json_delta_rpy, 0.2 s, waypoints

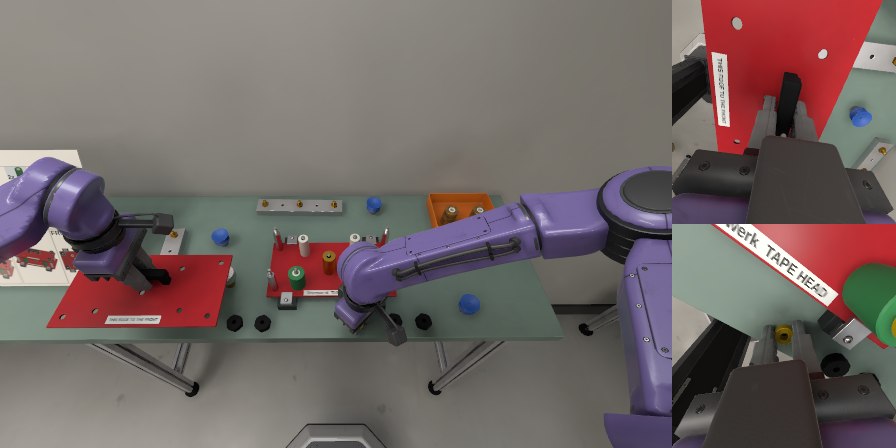R 362 -46 13, 0 0 -100, 71 -70 0, 20. L 392 340 152, 0 0 -100, 100 1 0, 20. Base. Head 0 52. Camera 126 1 638, 62 0 -78, 0 -100 0

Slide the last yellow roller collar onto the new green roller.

{"right": {"position": {"x": 0.1, "y": -0.9, "z": 15.9}, "rotation": {"roll": 0.1, "pitch": 0.0, "yaw": 0.0}, "grip": 0.01}, "left": {"position": {"x": -0.4, "y": -0.4, "z": 2.0}, "rotation": {"roll": 0.0, "pitch": 0.1, "yaw": 0.0}, "grip": 0.00}, "head": {"pan": -0.1, "tilt": -0.1}}
